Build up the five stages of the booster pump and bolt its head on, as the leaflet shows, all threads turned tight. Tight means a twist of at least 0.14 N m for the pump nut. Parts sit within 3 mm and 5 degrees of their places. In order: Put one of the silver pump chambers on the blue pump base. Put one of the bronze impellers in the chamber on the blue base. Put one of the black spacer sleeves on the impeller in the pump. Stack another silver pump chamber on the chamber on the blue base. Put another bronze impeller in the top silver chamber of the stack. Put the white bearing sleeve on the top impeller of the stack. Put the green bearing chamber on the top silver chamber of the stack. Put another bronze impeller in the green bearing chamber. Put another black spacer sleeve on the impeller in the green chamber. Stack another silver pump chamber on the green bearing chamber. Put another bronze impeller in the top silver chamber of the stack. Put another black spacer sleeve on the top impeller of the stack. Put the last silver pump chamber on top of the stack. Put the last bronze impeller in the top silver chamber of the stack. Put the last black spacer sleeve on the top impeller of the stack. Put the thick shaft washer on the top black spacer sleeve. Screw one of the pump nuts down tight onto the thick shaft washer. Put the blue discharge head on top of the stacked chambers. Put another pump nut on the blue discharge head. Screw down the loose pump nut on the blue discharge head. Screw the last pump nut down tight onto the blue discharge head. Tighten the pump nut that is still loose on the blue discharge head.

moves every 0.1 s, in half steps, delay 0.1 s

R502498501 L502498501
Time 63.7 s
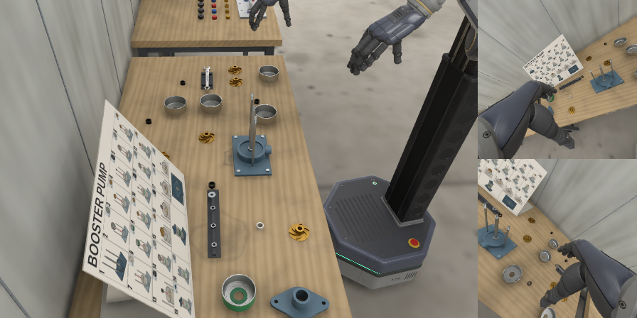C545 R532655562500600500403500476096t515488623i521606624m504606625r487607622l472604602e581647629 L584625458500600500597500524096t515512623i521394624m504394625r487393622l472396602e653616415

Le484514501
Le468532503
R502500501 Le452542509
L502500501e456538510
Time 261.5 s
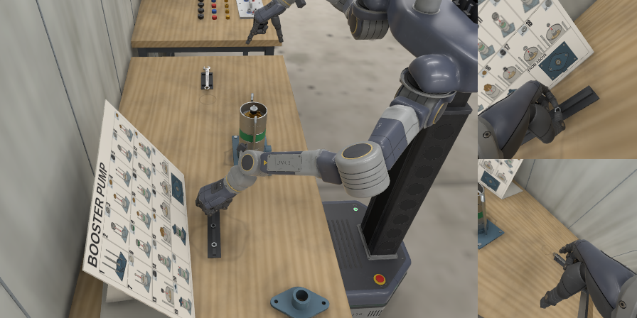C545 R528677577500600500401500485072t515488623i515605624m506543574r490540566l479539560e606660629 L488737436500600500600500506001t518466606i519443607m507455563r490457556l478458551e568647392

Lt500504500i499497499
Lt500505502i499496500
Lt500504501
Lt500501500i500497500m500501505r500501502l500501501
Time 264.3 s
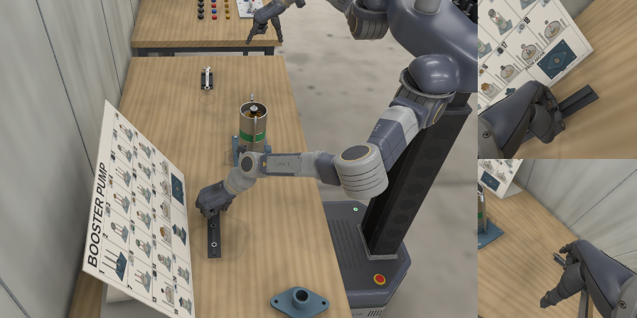C545 R528677577500600500401500485072t515488623i515605624m506543574r490540566l479539560e606660629 L488739436500600500600500506001t518466605i519443608m507456569r490460561l479461556e567648393

hold
Lm500500497r500499498l500499498
L502494501
L503468503
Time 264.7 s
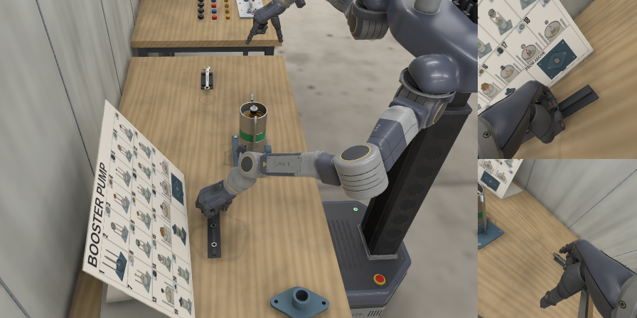C545 R528677577500600500401500485072t515488623i515605624m506543574r490540566l479539560e606660629 L488739436500600500600500506001t518466605i519442608m507456566r491460558l479460553e567648393

L507440510500496500500m500499498r499499499l500499498
L515424529500484500500e497450505
L526420549501472498500e485452517
L532420563501466498500r500499499e477458527
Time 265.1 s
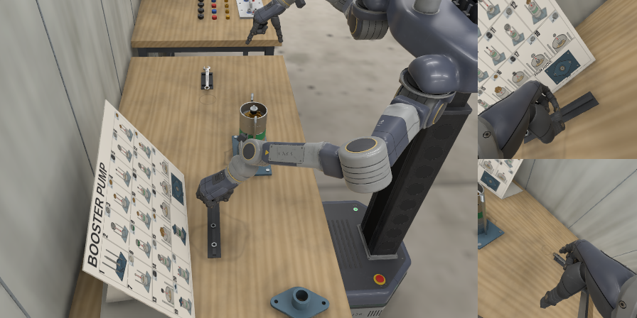C545 R528677577500600500401500485072t515488623i515605624m506543574r490540566l479539560e606660629 L489730438500600500600500509001t518466605i519442608m507456564r490459557l478459552e568641393

L535422567500464500500e471460535
L534424569500462500500e463460547
L534426569500462500500e459464556
L536428570498464499500e460462563
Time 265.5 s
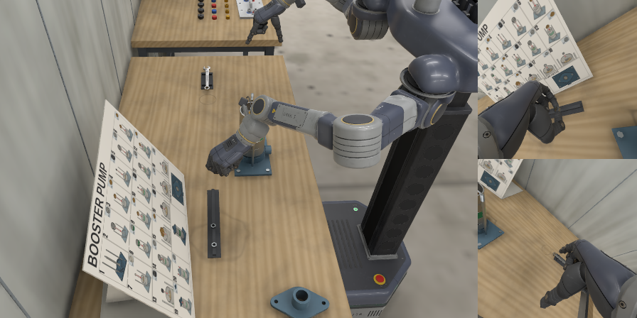C545 R528677577500600500401500485072t515488623i515605624m506543574r490540566l479539560e606660629 L497710453500600501593500537002t518466605i519442608m507455563r490458556l478459551e562632400

L539430573499464497500e459468569
L539434578501462498500e459472578
L540440580501462498500e461476584
L543448584501464498500e463486589
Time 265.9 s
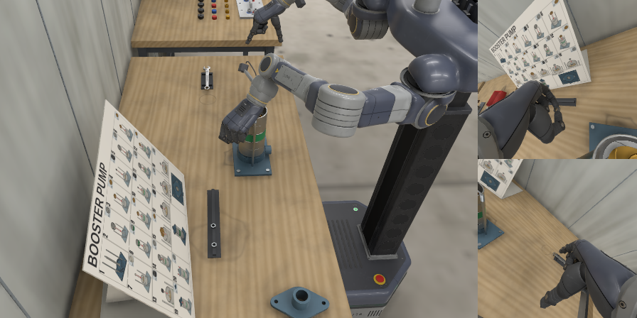C545 R528677578500600500401500485072t515488623i515605624m506543574r490540566l479539560e606660629 L505695469500600500579500562002t518466605i519442608m507455563r490458556l478459551e554624414

L545454585500464500500e467490595
L543460584500464500500e473494597
L539466578500468500500e481496593
L530488554501474498500e488506569
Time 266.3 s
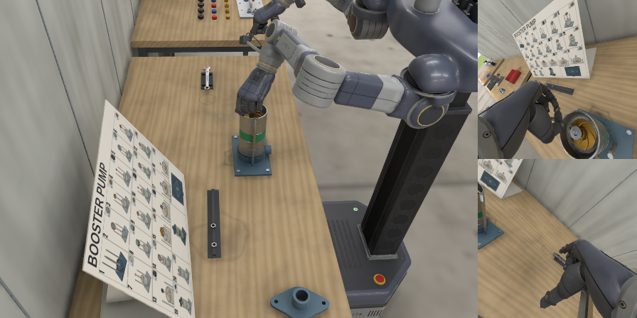C545 R528677578500600500401500485072t515488623i515605624m506543574r490540566l479539560e606660629 L514685488499600500558500581002t518466605i519442608m507455563r490458556l478459551e547622435

L520510529501478498500e493506543
L508512510500488500500e497500525
hold
hold
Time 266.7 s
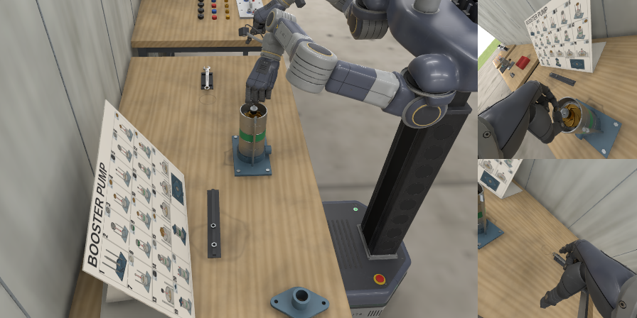C545 R528677578500600500401500485072t515488623i515605624m506543574r490540566l479539560e606660629 L518684496500600500545500589002t518466605i519442608m507455563r490458556l478459551e545622446

hold
hold
hold
hold
L503514497
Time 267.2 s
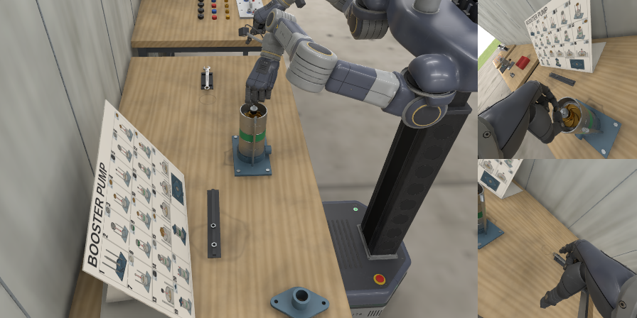C545 R528677578500600500401500485072t515488623i515605624m506543574r490540566l479539560e606660629 L518684496500600500545500589002t518466605i519442608m507455563r490458556l478459551e545622446

L503526497
L503522499e497506505
L503514499e502494505
L503508499e504490506
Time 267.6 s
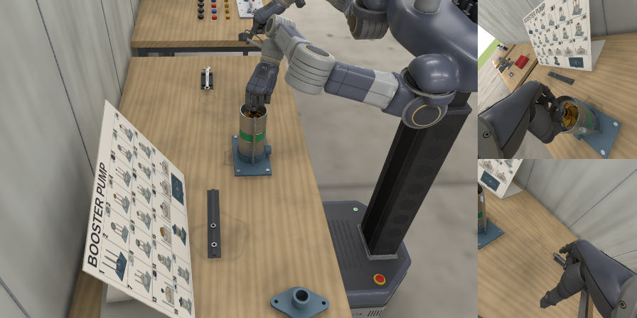C545 R528677578500600500401500485072t515488623i515605624m506543574r490540566l479539560e606660629 L518689497500600500545500589002t518466605i519442608m507455563r490458556l478459551e544623446

L503506497e504490506
hold
L503500499
hold
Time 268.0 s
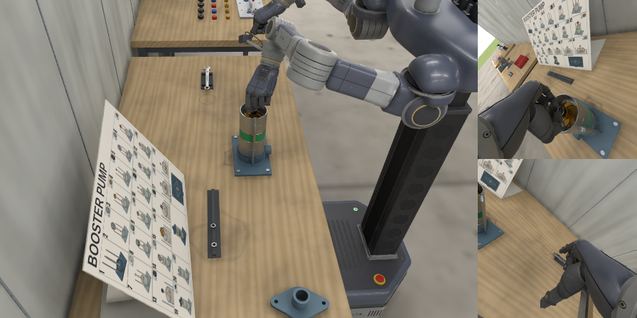C545 R528677578500600500401500485072t515488623i515605624m506543574r490540566l479539560e606660629 L518690496500600500545500589002t518466605i519442608m507455563r490458556l478459551e545621447

hold
hold
hold
hold
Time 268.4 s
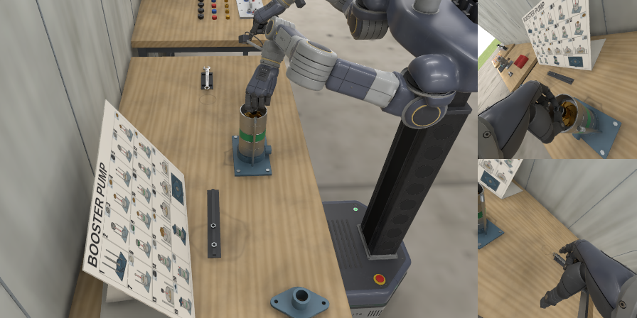C545 R528677578500600500401500485072t515488623i515605624m506543574r490540566l479539560e606660629 L518690497500600500545500589002t518465605i519442608m507455563r490458556l478459551e545621447

L501502498
L501504498
hold
L503500499
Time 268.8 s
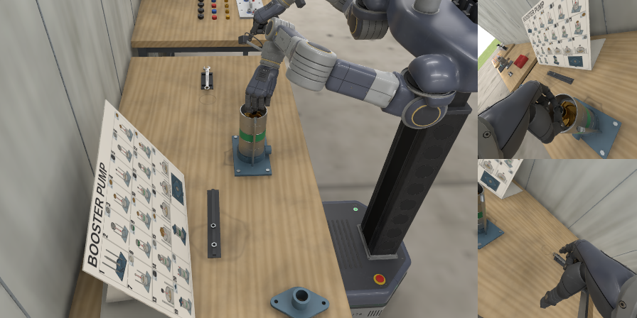C545 R528677578500600500401500485072t515488623i515605624m506543574r490540566l479539560e606660629 L518691496500600500545500589002t517465605i519442608m507455563r490458556l478459551e545622447

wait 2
L501500498501508498500
L501500498501518498500
L501500498500532500500
L501500498500548500500e508484468
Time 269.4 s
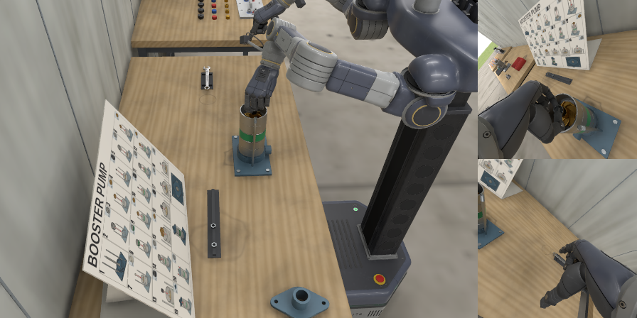C545 R528677578500600500401500485072t515488623i515605624m506543574r490540566l479539560e606660629 L518691496500600500551500586002t518465605i519442608m507455563r490458556l478459551e545621446

L499500497500562500500
L500500496500570500500e511500439
L502500496500568500500e509516434
L501500498502562501500e507530433
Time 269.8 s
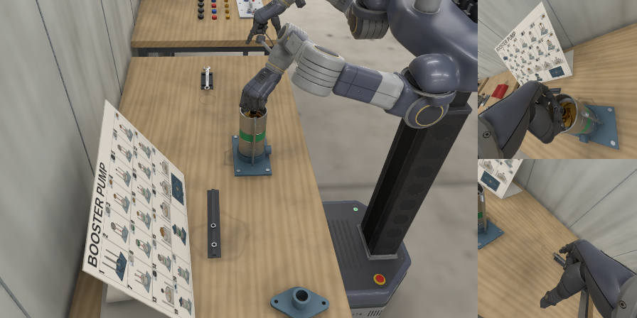C545 R528677578500600500401500485072t515488623i515605624m506543574r490540566l479539560e606660629 L518691496501600500583500556002t518466606i519443608m507455563r490458556l478459551e547619436

L501500498502548501500e505534447
L501500498500532500500t500497499i501505497
L501500498500516500500t500499500i500502499
Lt500501500i500499500
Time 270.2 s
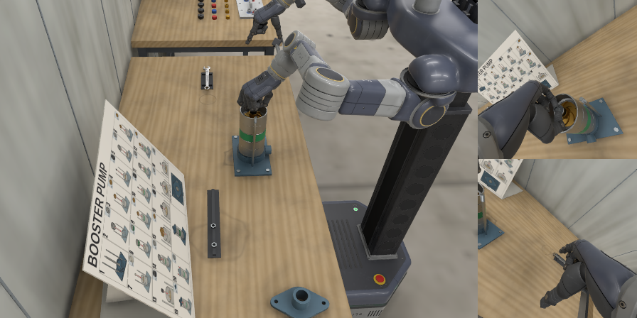C545 R528677577500600500401500485072t515488623i515605624m506543574r490540566l479539560e606660629 L517691496500600500598500522002t518466606i519443607m507455563r490458556l478459551e549625425

Lt500502500i500498500
Lt500504500i500497500
hold
Lt500502500
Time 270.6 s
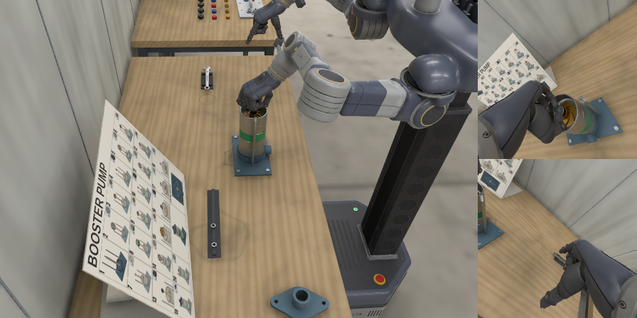C545 R528677578500600500401500485072t515488623i515605624m506543574r490540566l479539560e606660629 L517691496500600500598500520005t518468606i518440607m507455563r490458556l478459551e549625424

Lt500499499
L505498498i499499500
L517498497t500499500
L529496500i500498500m500500501r500500501l500500501
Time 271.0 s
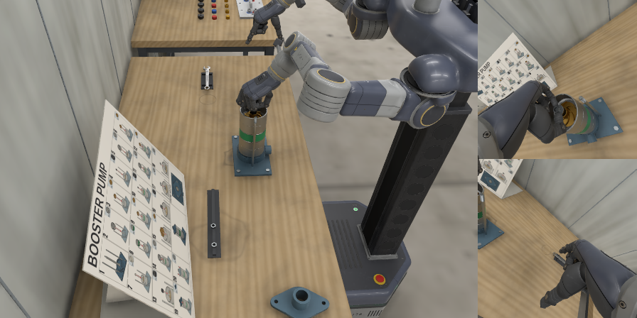C545 R528677578500600500401500485072t515488623i515605624m506543574r490540566l479539560e606660629 L518691496500600500598500520007t518469605i518439607m507455563r490458556l478459551e549625424

L523498513m500501503r500501502
L509500528
L490500526i501506498l500501501
L473498510i501507498
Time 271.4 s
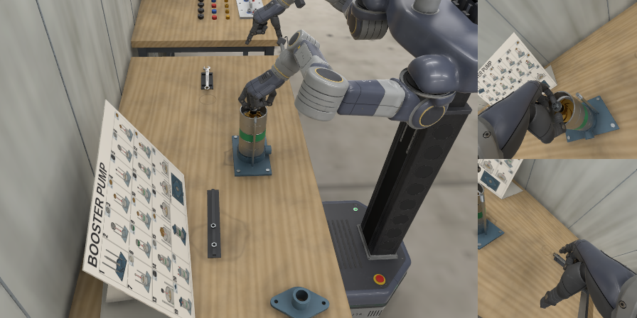C545 R528677577500600500401500485072t515488623i515605624m506543574r490540566l479539560e606660629 L520690498500600500598500521010t518469606i517432609m507456565r490459558l478459552e548625427

L469498486m500500501r500500502l500500502
L476502467i500500501m500500505r500501504l501500502e510498474
L488504459m499500506r500501504l501501505
L500502456r500501504
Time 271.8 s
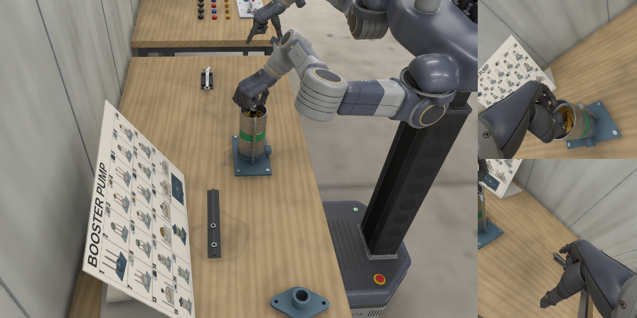C545 R528677578500600500401500485072t515488623i515605624m506543574r490540566l479539560e606660629 L515690498501600500598499520008t520471606i518438607m507456567r490459560l478459554e548626425

L518502462i500499500
L530500472m500500501
L530498501t493496498
L527498528t498499500m500500501r500500501l500500501e489492533
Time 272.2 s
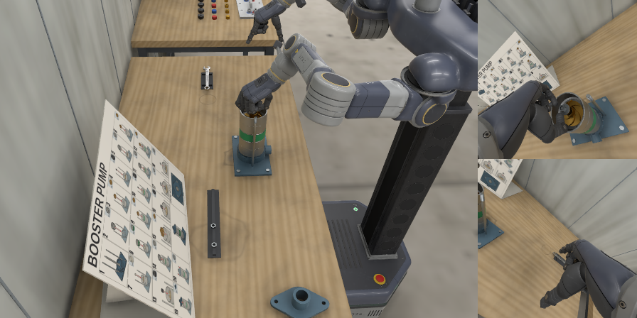C545 R528677578500600500401500485072t515488623i515605624m506543574r490540566l479539560e606660629 L518691492500600500598500520008t519470606i518437608m506456572r490460564l479461558e551625420

L516498541m500500502r500500502
L504500539t501501501l500500501
L488500530t501501500i501505498
L473500512i501507498
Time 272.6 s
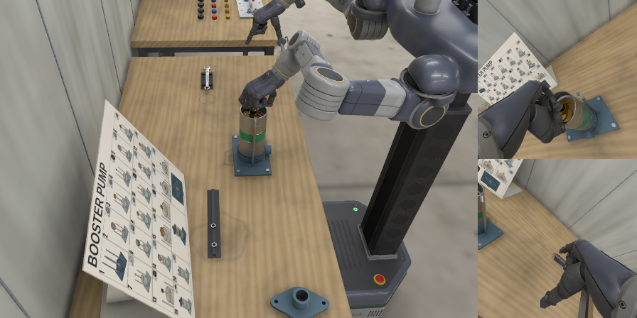C545 R528677577500600500401500485072t515488623i515605624m506543574r490540566l479539560e606660629 L520690498500600500598500521010t517469606i517431609m506456574r490460565l478461558e548625426

L467498485i500503499
L476502467i500501500l501500501
L490502460i500499500e514496465
L502502457
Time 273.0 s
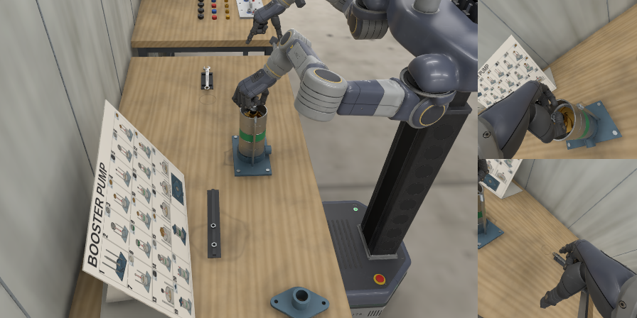C545 R528677578500600500401500485072t515488623i515605624m506543574r490540566l479539560e606660629 L514690498501600500598499520009t519471607i518438607m506457574r490460566l479461559e548626425

L518502462t494497499
L528500473t494496498
L530498501t494496498
L528498526t499499499
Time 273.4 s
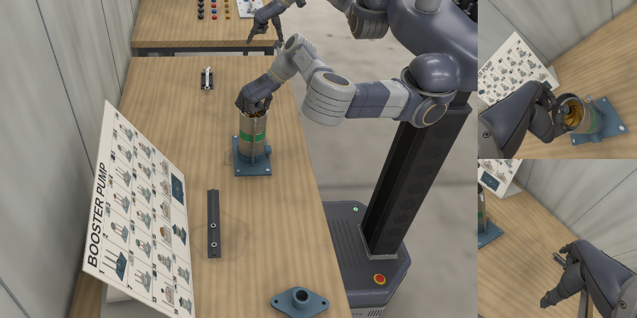C545 R528677578500600500401500485072t515488623i515605624m506543574r490540566l479539560e606660629 L518691492500600500598500520008t518470607i518437607m506456574r490460566l479461560e551625420

L516498541e486496540
L504500539t501501500e487498538
L488500530t501501501i501505499e489504524
L473498510i501507499e495506506
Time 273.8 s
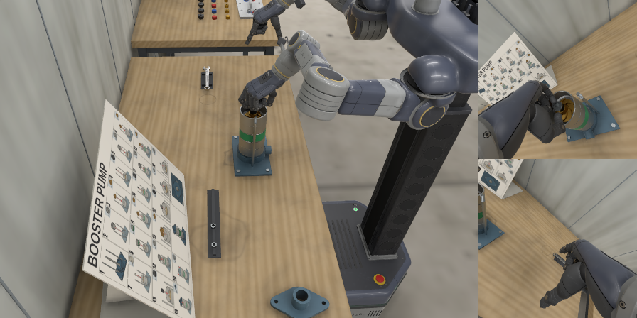C545 R528677577500600500401500485072t515488623i515605624m506543574r490540566l479539560e606660629 L520690497500600500598500521009t517468606i517431609m506456574r490460566l479461560e548624426

L467498485e503504488
L476502467i500501500
L488502459i500499500
L502502457
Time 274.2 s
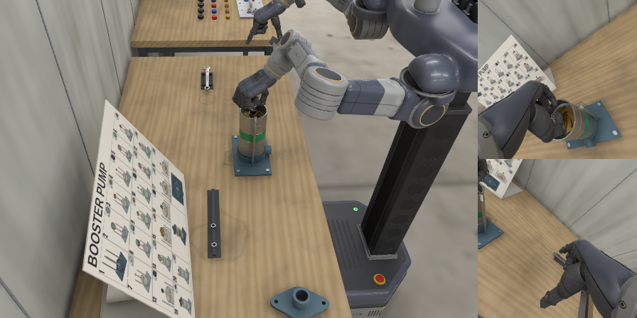C545 R528677578500600500401500485072t515488623i515605624m506543574r490540566l479539560e606660629 L514691498501600500598499520008t520471607i518438608m506456574r490460566l479461560e548625425

L519502463t494496498
L530500472t493496498
L529500500t493496498e498492508
L528498526t499499500e489492533
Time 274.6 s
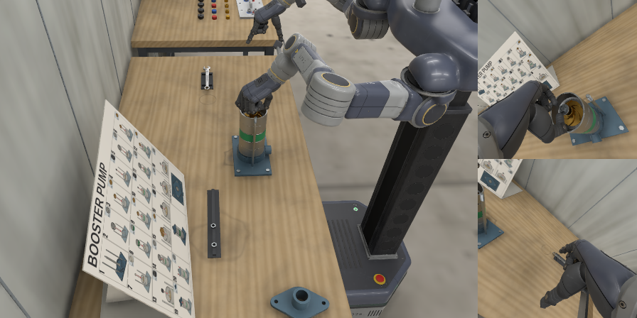C545 R528677578500600500401500485072t515488623i515605624m506543574r490540566l479539560e606660629 L518690492500600500598500520008t518469606i518437608m506456574r490460566l479461560e551625420

L518498541e484498539
L504500539e485504537
L487500529t501501500i501505498e490506522
L473500512i501507498e496506509
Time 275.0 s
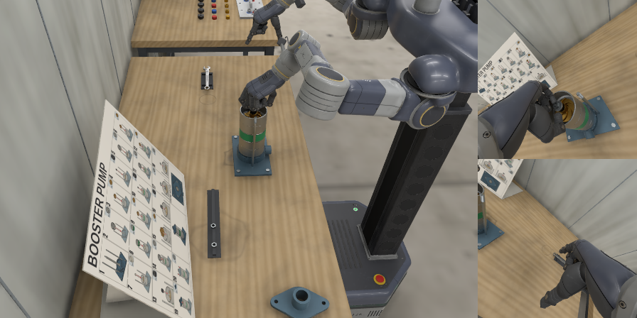C545 R528677577500600500401500485072t515488623i515605624m506543574r490540566l479539560e606660629 L520690498500600500598500521009t517468606i517431609m506456574r490460566l479461560e548624426

L469498486
L475500469i500501500
L488502459
L502502457i500499500
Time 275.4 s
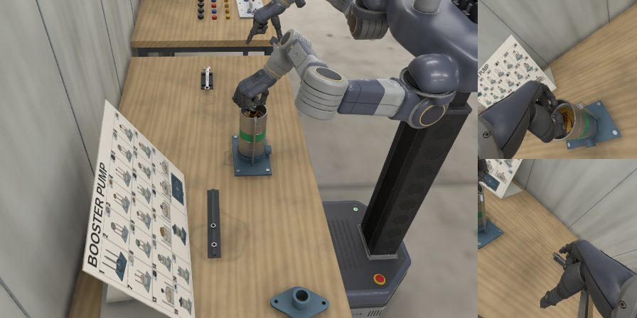C545 R528677578500600500401500485072t515488623i515605624m506543574r490540566l479539560e606660629 L514690498501600500598499520009t519471607i518438607m506456574r490460566l479461560e548625425

L519502463t494497499
L530500474t491496498
L530500501t494496498e498492508
L528498526t499499499e489492533
